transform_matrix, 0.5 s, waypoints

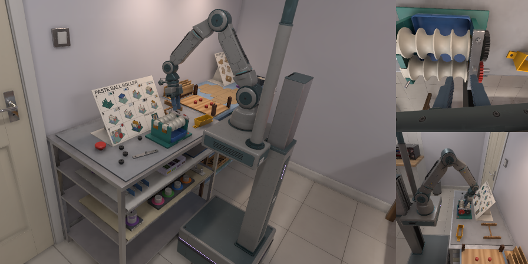R 429 102 177, -30 0 -95, 12 -99 -4, 27. Base. Camera -427 1210 804, 47 -74 -48, -80 -58 12
matrix: 0.945 0.119 -0.305 0.429 0.126 -0.992 0.003 0.102 -0.302 -0.041 -0.953 0.177; gripper: 0.027
base: 0.000 0.000 0.000

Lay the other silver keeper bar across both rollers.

matrix: 0.757 0.635 -0.152 0.404 0.643 -0.766 0.002 0.266 -0.115 -0.100 -0.988 0.156; gripper: 0.034
